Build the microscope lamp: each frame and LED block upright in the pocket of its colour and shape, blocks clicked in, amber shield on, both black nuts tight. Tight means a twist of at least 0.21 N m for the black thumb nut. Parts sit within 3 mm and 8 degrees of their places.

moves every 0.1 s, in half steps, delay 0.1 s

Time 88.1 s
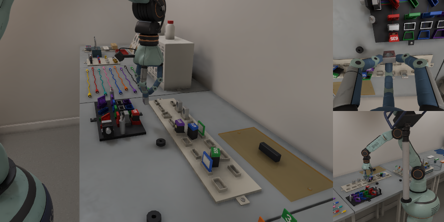C526 R483566423498600499526502597018t500478647i522513646m497503645e448453363

R418518551501500503500
R442542537
R468560522
R489548508501500503500
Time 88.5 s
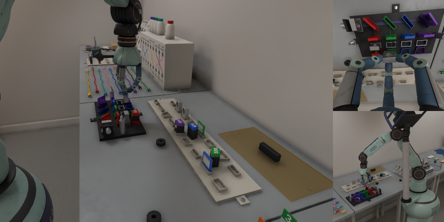C526 R466571434497600499526502597018t500478647i522513646m497503645e443455370

R497526501
hold
R501502498
hold
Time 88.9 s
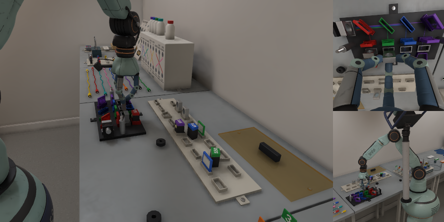C526 R464578435496600499526502597018t500478647i522513646m497503645e445458374

Rt500507497i492492496m503499498
R500500500
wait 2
R501512498499498502500
R501522498500498504500
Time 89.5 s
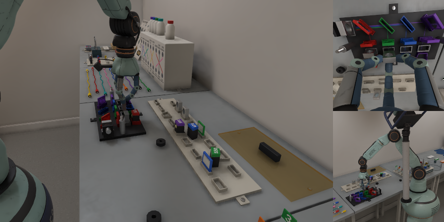C526 R464578435496600499526502597018t500478647i522513646m497503645e445458374

R501524498
R500520500
R500518500
R500514500
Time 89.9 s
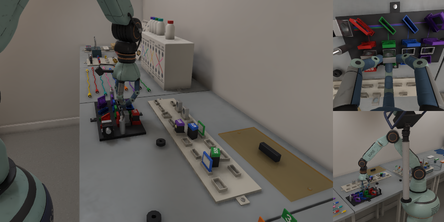C526 R464582434494600499525503597018t500478647i522513646m497503645e446460376

R500512500
R500512500
hold
hold
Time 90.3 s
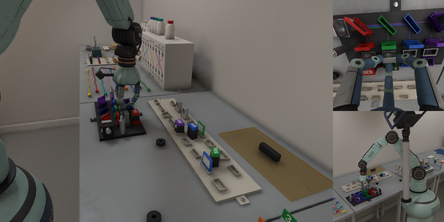C526 R464585434494600499525503597018t500478647i522513646m497503645e447461378

hold
R500500500t500505498i494494497m502500499
R500498500t500502499i498498499m501500500
Rt500499500i501500500m499500500
R500498500t500497500i503501500m497501500
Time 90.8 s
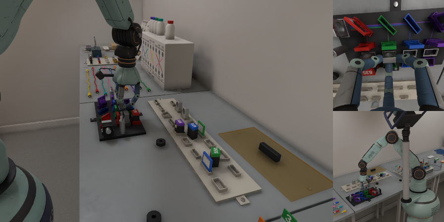C526 R464585434494600499525503597020t500477647i522514646m497503645e447461378

Rt500495500i504502500m495503500
R500494500t500489500i510505500m479512501
R500474500500504500500t500493500i508504500m480511502
R501454498500512500500t500497500i503501500m483509501
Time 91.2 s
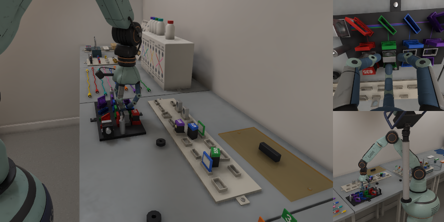C526 R464584434494600499525503597038t500469647i528517647m486509645e447461377

R512446486500538500500i497498500
R527450471498562499500m496502500
R541466456499574497500i497498500
R550484449499578497500
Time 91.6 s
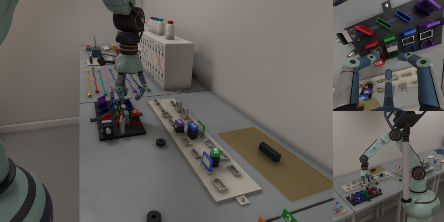C526 R468573430495600501556502583047t500469647i528516647m474515646e445455370

R552494446498578499500
R552498444498578499500
R552500444498578499500
R552500444498578499500
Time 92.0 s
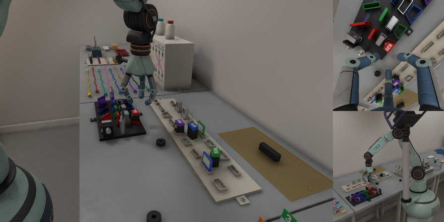C526 R480572419496600503593502537046t500469647i527516646m473516646e448452362

R552500446498576499500
R552500446498578499500
R552500446498578499500
R552500446496576498500
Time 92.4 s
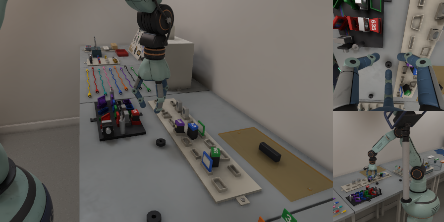C526 R492572407498600504598503479046t500469647i527516646m473516646e451451357

R552500446496576498500
R552500446498578499500
R552500444498578499500
R552500444498576499500
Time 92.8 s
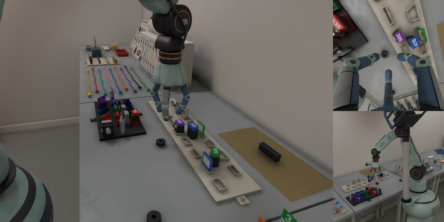C526 R504572395500600503570502429046t500469647i527516646m473516646e454451352

R552500446498576499500
R552500446497576501500
R553502447497578501500
R553502447497578501500
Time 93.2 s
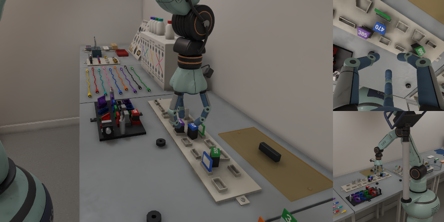C526 R514572385501600502526501404046t500469647i527516646m473516646e458452349

R552504446498576499500
R549508447498574499500
R541522456499570502500
R533532468500564500500
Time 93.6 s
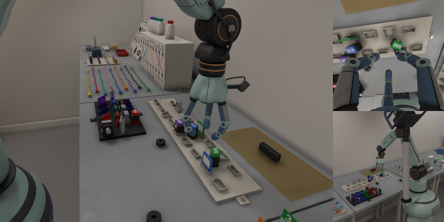C526 R527573372500600500462500407046t500469647i527516646m473516646e464455346

R518528483498542499500
R506516494498520499500
R498506499500508500500
hold
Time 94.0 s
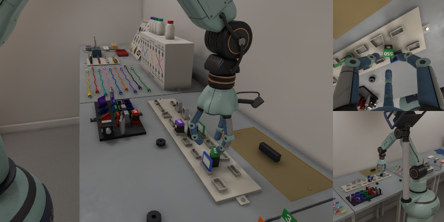C526 R530579369500600500439500421046t500469647i527516646m473516646e469459346

R500500500
hold
hold
R504508500
R506516501
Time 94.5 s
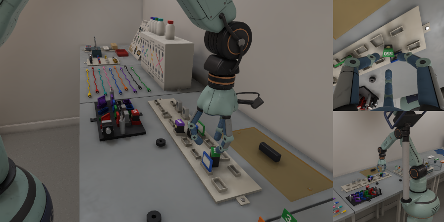C526 R530579369500600500438500421046t500469647i527516646m473516646e470459346

R504524500
R502526501
R500524500
R500520500
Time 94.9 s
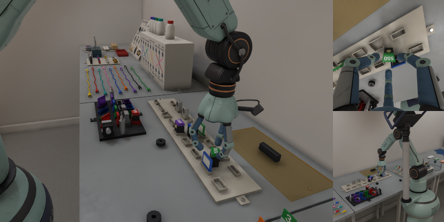C526 R531583369499600500438500421046t500469647i527516646m473516646e472461346

R500512500
hold
hold
hold
Rt500512500i493496500
